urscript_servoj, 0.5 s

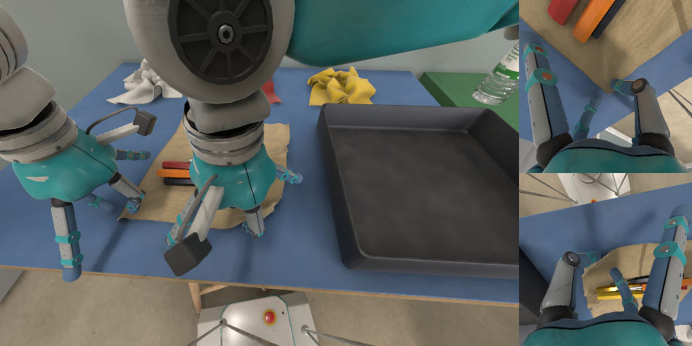R joints 62 16 -81 108 61 -90 80, 276 -4 38, -1 0 -100, 92 39 -1, 24, tips 0 -19 123, 94 0 110, 0 19 123, -95 0 110. L joints 63 47 -89 120 -117 73 -14, 321 170 21, 0 -1 -100, -24 -97 1, 22, tips 0 18 123, 94 0 111, 0 -17 123, -92 0 112. Torso joints 491. Base. Head -9 52. Camera 151 -11 278, 61 -9 -79, -15 -99 0
servoj([1.0754, 0.2853, -1.4204, 1.8872, 1.0596, -1.5643, 1.3893]) # right
rq_move(207) # right
set_thumb([0.000, -0.019, 0.123]) # right
set_index([0.094, 0.000, 0.110]) # right
set_middle([0.000, 0.019, 0.123]) # right
set_ring([-0.095, 0.000, 0.110]) # right
servoj([1.0990, 0.8273, -1.5612, 2.0919, -2.0460, 1.2680, -0.2529]) # left
rq_move(211) # left
set_thumb([0.000, 0.018, 0.123]) # left
set_index([0.094, 0.000, 0.111]) # left
set_middle([0.000, -0.017, 0.123]) # left
set_ring([-0.092, 0.000, 0.112]) # left
set_torso([0.491])
set_base([0.000, 0.000, 0.0000])
set_head([-0.1503, 0.9021])

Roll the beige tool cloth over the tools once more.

servoj([1.0362, 0.2573, -1.4479, 1.8262, 1.0127, -1.5327, 1.4151]) # right
set_index([0.097, 0.000, 0.108]) # right
set_ring([-0.097, 0.000, 0.108]) # right
servoj([1.0813, 0.8136, -1.5718, 2.0709, -2.0686, 1.2557, -0.2552]) # left
set_index([0.097, 0.000, 0.108]) # left
set_middle([0.000, -0.018, 0.123]) # left
set_ring([-0.096, 0.000, 0.109]) # left
